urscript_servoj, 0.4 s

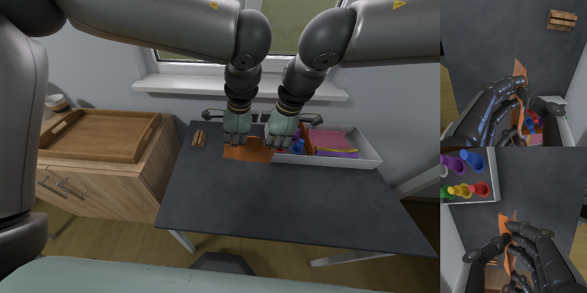R joints 133 30 -115 117 -71 24 -6, 486 -133 206, 13 0 -99, -99 0 -13, 0, tips 0 -13 143, 23 -1 143, 0 3 147, -23 -7 143. L joints 128 9 -108 104 -70 26 4, 485 -12 206, 13 1 -99, 99 -1 13, 0, tips 0 13 142, 23 10 142, 0 -3 146, -23 7 143. Torso joints 604. Base. Head 5 48. Camera 133 6 569, 66 6 -75, 9 -100 0
servoj([2.3201, 0.5247, -2.0056, 2.0452, -1.2376, 0.4155, -0.0982]) # right
rq_move(255) # right
set_thumb([0.000, -0.013, 0.143]) # right
set_index([0.023, -0.001, 0.143]) # right
set_middle([0.000, 0.003, 0.147]) # right
set_ring([-0.023, -0.007, 0.143]) # right
servoj([2.2401, 0.1520, -1.8845, 1.8096, -1.2287, 0.4593, 0.0749]) # left
rq_move(255) # left
set_thumb([0.000, 0.013, 0.142]) # left
set_index([0.023, 0.010, 0.142]) # left
set_middle([0.000, -0.003, 0.146]) # left
set_ring([-0.023, 0.007, 0.143]) # left
set_torso([0.604])
set_base([0.000, 0.000, 0.0000])
set_head([0.0857, 0.8381])

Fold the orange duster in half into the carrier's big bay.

servoj([2.3198, 0.5237, -2.0054, 2.0452, -1.2382, 0.4149, -0.0962]) # right
set_thumb([0.000, 0.000, 0.137]) # right
set_middle([0.000, -0.011, 0.141]) # right
set_ring([-0.023, -0.010, 0.141]) # right
servoj([2.2399, 0.1545, -1.8843, 1.8119, -1.2282, 0.4577, 0.0756]) # left
set_thumb([0.000, 0.002, 0.137]) # left
set_index([0.023, 0.010, 0.141]) # left
set_middle([0.000, 0.008, 0.141]) # left
set_ring([-0.023, 0.011, 0.141]) # left
